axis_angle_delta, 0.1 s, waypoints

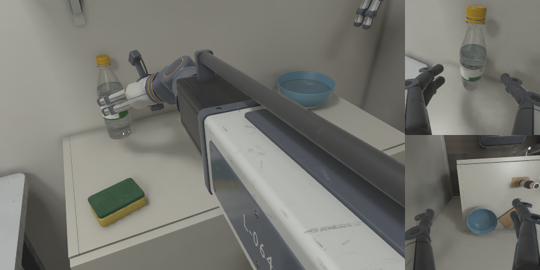R 614 -351 278, 0 0 -100, 0 100 0, 126, tips 0 -75 146, 12 74 147, -12 74 147. L 798 204 135, 84 35 -42, 39 -92 0, 96, tips 0 57 146, 12 -56 147, -12 -56 147. Camera 116 268 458, 78 -28 -56, -37 -93 -5

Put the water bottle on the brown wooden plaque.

right position: 0.1 0.0 -0.1; rotation: -0.71 -0.67 0.22 0.1
left position: 5.8 2.4 -2.8; rotation: -0.15 0.80 -0.58 0.4; gripper: 8.4; thumb: 0.0 -0.4 0.0; index: 0.0 0.8 0.0; middle: 0.0 0.9 0.0
